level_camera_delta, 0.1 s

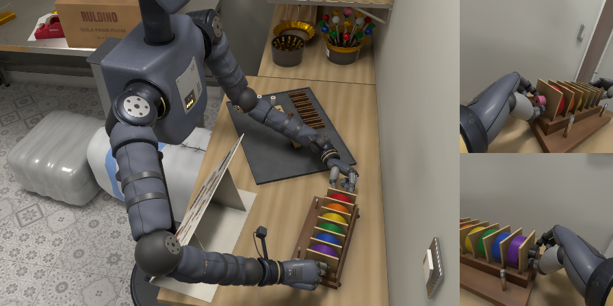R 196 1101 676, 55 71 44, 84 -42 -35, 12, tips 15 29 124, 16 65 125, 6 45 62, -10 43 56, -22 42 51. L 306 1104 932, -19 43 -88, -80 45 39, 11, tips 16 -28 125, 15 -63 125, 6 -45 63, -10 -43 56, -22 -42 51. Base. Camera 1170, -3 69 72, 100 4 0

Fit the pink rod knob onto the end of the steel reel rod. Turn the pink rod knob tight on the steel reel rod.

R501500502500500500488t501513497i501488497m500500500r500499500l500500500 L498500499489500478489t500487496i502512496m500500500r500501500l501501501 B500500500
